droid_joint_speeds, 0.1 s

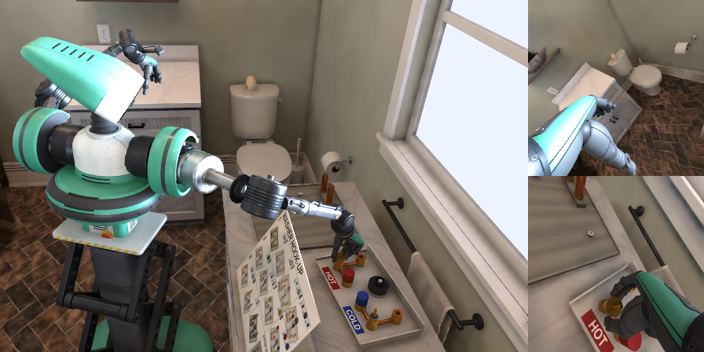R joints 77 121 -109 88 102 -33 -2, 161 -705 870, -18 13 -98, 78 -58 -22, 37, tips 15 19 124, 24 72 126, 6 71 126, -10 42 56, -22 42 51. L joints 94 32 -55 104 62 -108 59, 490 83 1237, 0 0 -100, -100 0 0, 96, tips 15 12 123, 21 -106 124, 4 -106 125, -13 -107 122, -28 -104 102. Torso joints 307. Base. Camera -918 -646 1884, 81 16 -56, 22 -97 4

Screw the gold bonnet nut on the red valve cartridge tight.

[0.71, -0.09, -0.22, -0.47, 0.64, -0.76, -2.34, 0.60, 0.000, 0.000, 0.000, 0.000, 0.015, 0.010, -0.001, 0.032, 0.002, 0.002, -0.016, 0.031, -0.004, -0.010, 0.011, 0.00, 0.00, 0.00, -0.02, 0.00, 0.01, -0.01, 0.00, 0.000, 0.000, 0.000, 0.000, 0.000, 0.000, 0.000, 0.000, 0.000, 0.000, 0.000, 0.000, 0.000, 0.000, 0.000, 0.000, 0.000, 0.000, 0.00]
